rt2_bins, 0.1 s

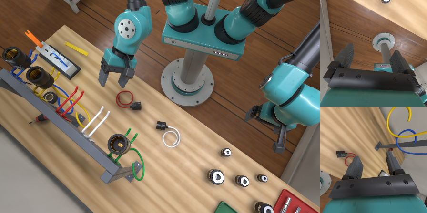R 630 -282 288, 67 -26 -70, 41 -66 63, 62. L 609 258 236, 0 0 -100, -15 -99 0, 94. Camera 840 -53 842, -29 -8 -95, -28 96 0

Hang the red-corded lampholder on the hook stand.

0 128 131 116 123 143 142 86 128 128 128 128 128 128 0
